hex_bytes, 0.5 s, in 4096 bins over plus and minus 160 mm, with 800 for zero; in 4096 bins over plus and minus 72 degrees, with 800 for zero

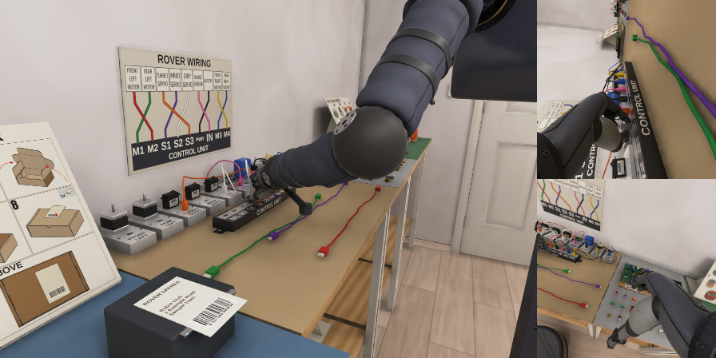R 492 45 1246, -19 94 -28, -84 0 55, 96, tips 15 -12 123, 21 106 124, 4 106 125, -13 107 122, -28 104 102. L -37 299 913, -61 67 43, -42 19 -89, 1, tips 5 -37 122, 15 -61 127, 7 -45 62, -10 -44 56, -22 -42 51. Base. Camera 335, 0 25 97, 100 -2 0

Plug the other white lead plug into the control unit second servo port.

8008008008008008000008008008008008008008008008008008008008008008007BC7E456D7C9811880E2A8698668257FB7C17E980181A85E80282D85280A81C83D800800800
